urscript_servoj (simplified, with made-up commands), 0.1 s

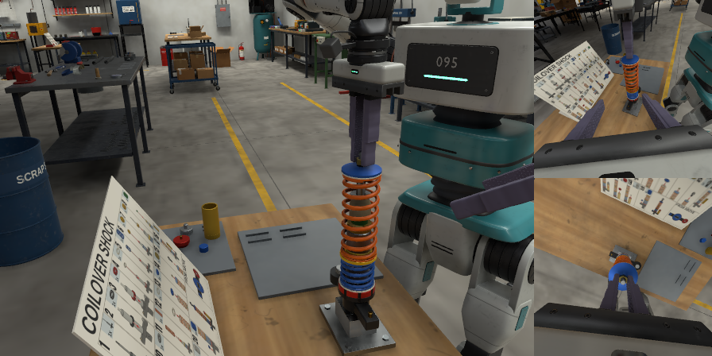R joints 121 5 -104 82 -57 85 79, 428 29 1105, 0 0 -100, -14 -99 0, 18. L joints 56 73 -42 95 -49 81 -64, 450 256 1110, 8 -82 -57, -99 -10 0, 88. Torso joints 401. Base. Camera 984 512 1357, -54 -76 -37, -81 59 -4
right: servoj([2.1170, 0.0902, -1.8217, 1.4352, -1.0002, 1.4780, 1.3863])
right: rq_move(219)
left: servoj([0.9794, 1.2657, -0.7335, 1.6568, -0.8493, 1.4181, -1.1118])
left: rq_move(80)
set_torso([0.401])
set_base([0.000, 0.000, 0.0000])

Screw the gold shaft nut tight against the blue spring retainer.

right: servoj([2.1679, 0.0693, -1.8911, 1.4318, -0.9362, 1.4351, 1.8575])
right: rq_move(255)
left: servoj([0.9795, 1.2649, -0.7338, 1.6545, -0.8495, 1.4191, -1.1128])
set_base([0.000, 0.000, 0.0001])
